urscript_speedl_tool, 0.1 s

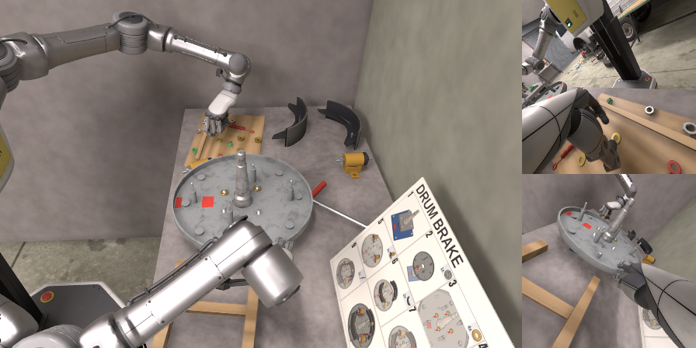R 21 724 470, 0 100 1, 12 -1 99, 39, tips 31 105 101, 29 155 105, 4 166 110, -19 156 105. L -144 764 1105, 0 100 0, 58 0 81, 19, tips 16 -26 122, 17 -75 123, 7 -47 80, -11 -43 71. Base. Camera 804, 0 65 76, 100 0 0

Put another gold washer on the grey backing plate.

speedl(in_tool([0.000, 0.000, 0.000, 0.00, 0.00, 0.00]), a=5) # right
rq_move(160) # right
set_thumb([0.000, 0.000, 0.000]) # right
set_index([0.000, 0.000, 0.000]) # right
set_middle([0.000, 0.000, 0.000]) # right
set_ring([0.000, 0.000, 0.000]) # right
speedl(in_tool([-0.005, -0.002, 0.074, 0.00, 0.00, 0.00]), a=5) # left
rq_move(209) # left
set_thumb([0.000, 0.000, 0.000]) # left
set_index([0.000, 0.000, 0.000]) # left
set_middle([0.000, 0.000, 0.000]) # left
set_ring([0.000, 0.000, 0.000]) # left
set_base([0.000, 0.000, 0.00])
